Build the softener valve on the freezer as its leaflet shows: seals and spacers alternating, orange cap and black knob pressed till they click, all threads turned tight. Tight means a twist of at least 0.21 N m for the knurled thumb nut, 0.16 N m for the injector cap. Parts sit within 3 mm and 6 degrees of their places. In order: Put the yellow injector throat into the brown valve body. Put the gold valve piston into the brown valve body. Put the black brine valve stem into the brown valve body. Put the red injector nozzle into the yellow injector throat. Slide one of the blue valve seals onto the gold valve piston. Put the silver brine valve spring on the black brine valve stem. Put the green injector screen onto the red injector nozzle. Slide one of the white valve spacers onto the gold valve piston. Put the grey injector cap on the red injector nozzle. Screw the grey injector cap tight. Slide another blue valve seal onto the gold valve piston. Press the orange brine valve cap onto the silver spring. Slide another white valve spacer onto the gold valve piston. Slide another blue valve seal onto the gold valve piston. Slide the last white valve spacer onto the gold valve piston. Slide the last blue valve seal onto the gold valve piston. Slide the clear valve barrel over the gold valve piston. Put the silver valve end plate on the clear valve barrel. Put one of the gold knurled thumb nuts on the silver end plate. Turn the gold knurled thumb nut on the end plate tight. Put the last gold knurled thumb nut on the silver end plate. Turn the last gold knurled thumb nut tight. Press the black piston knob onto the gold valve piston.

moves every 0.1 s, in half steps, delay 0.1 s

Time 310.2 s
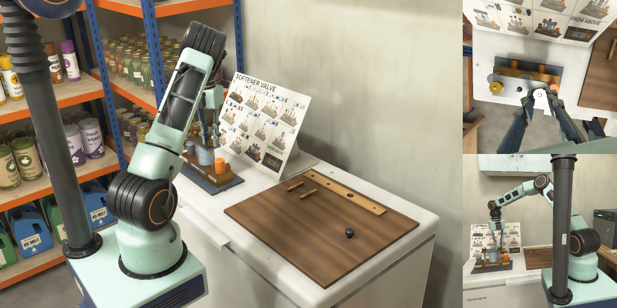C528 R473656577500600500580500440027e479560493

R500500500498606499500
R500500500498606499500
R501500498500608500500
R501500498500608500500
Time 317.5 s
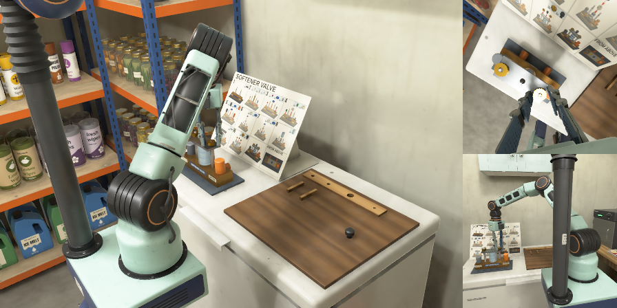C528 R473656577500600500600500490037e482561493

hold
hold
hold
hold
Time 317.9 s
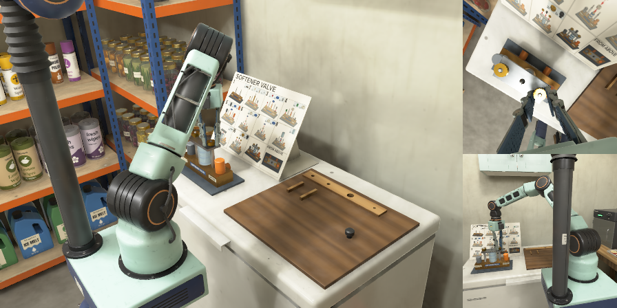C528 R473656577500600500599500490027e482561493

hold
R500500500500522500500
R500500500500564500500
R500500500500594500500
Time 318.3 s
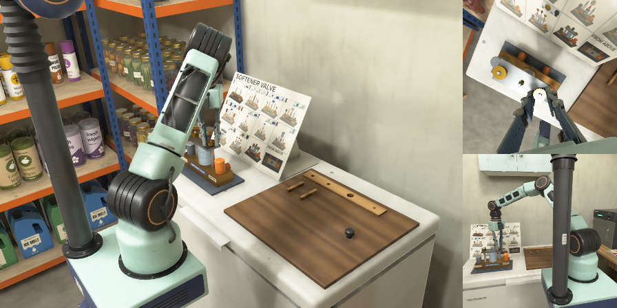C528 R473656577500600500597500476027e481561493

R500500500500602500500
R500500500500602500500
R500500500498602499500
R500500500498604499500
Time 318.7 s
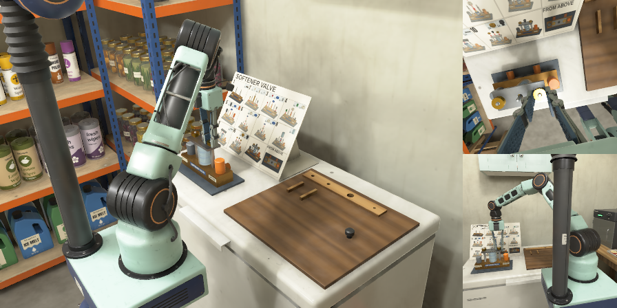C528 R473656577500600501553500415027e476558494

R501500498498602499500
R501500498498602499500
R501500498498604499500
R501500498498602499500
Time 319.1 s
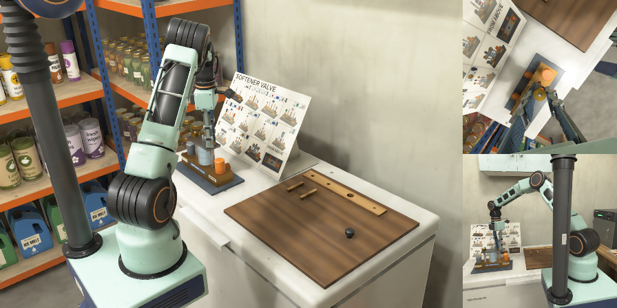C528 R473656577500600500477500403027e470557494

R501500498498604499500
R501500498500604500500
R500500497500604500500
R500500497498604499500
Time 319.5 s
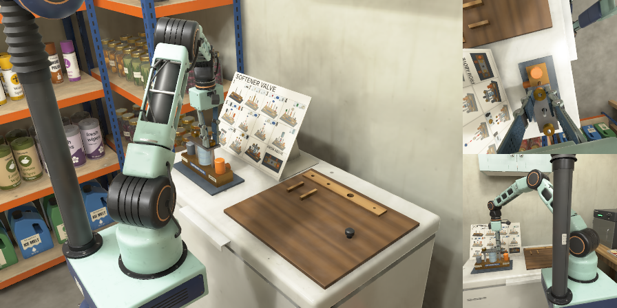C528 R473656577500600501414500448027e465556495

R500500497497602500500
R500500497497602500500
R500500497500602500500
R500500497500602500500
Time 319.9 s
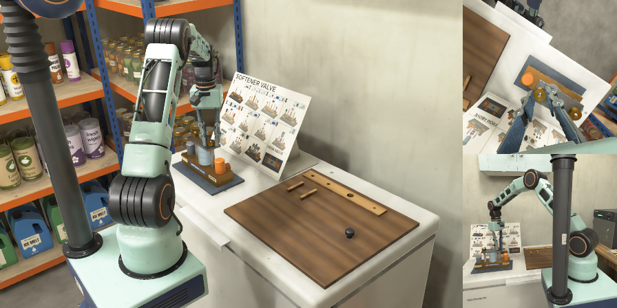C528 R473656577500600500403500523027e460555496

R500500497498604499500
R500500497497604500500
R500500497500604500500
R498500499498602499500
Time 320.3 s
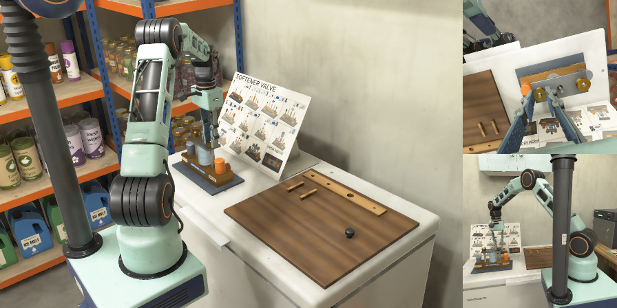C528 R473656577500600500449500586027e455555497

R498500499498602499500
R498500499500602500500e468504507
R498500499500602500500
R498500499498602499500
